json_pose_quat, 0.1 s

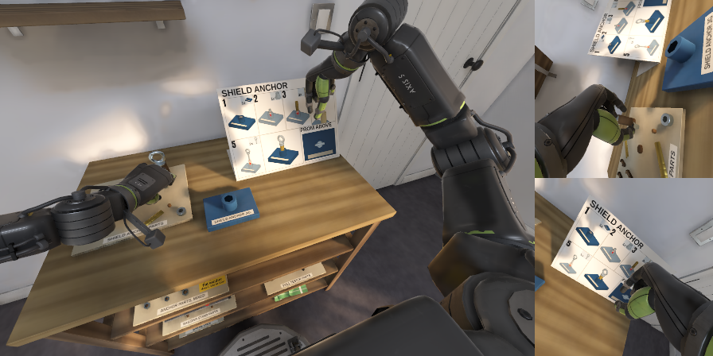R 512 -299 261, 0 0 -100, 100 0 0, 8, tips 15 30 124, 15 63 125, 6 44 75, -10 40 66, -21 39 60. L 520 120 102, 57 11 -82, -61 73 -32, 19, tips 15 -22 124, 15 -70 125, 6 -43 74, -10 -40 66, -21 -39 59. Base. Camera 99 -27 498, 66 -23 -71, -33 -94 0
{"right": {"position": [0.512, -0.299, 0.261], "rotation": [0.001, -0.707, -0.707, 0.001], "gripper": 0.008, "thumb": [0.015, 0.030, 0.124], "index": [0.015, 0.063, 0.125], "middle": [0.006, 0.044, 0.075], "ring": [-0.010, 0.040, 0.066], "little": [-0.021, 0.039, 0.060]}, "left": {"position": [0.520, 0.120, 0.102], "rotation": [0.296, -0.365, 0.881, -0.061], "gripper": 0.019, "thumb": [0.015, -0.022, 0.124], "index": [0.015, -0.070, 0.125], "middle": [0.006, -0.043, 0.074], "ring": [-0.010, -0.040, 0.066], "little": [-0.021, -0.039, 0.059]}, "base": [0.000, 0.000, 0.000]}

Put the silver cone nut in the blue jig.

{"right": {"middle": [0.006, 0.044, 0.074], "ring": [-0.010, 0.040, 0.067], "little": [-0.021, 0.039, 0.059]}, "left": {"position": [0.555, 0.130, 0.081], "rotation": [0.359, -0.262, 0.895, -0.034], "gripper": 0.020, "thumb": [0.015, -0.022, 0.125], "index": [0.015, -0.071, 0.125], "ring": [-0.010, -0.040, 0.067]}}
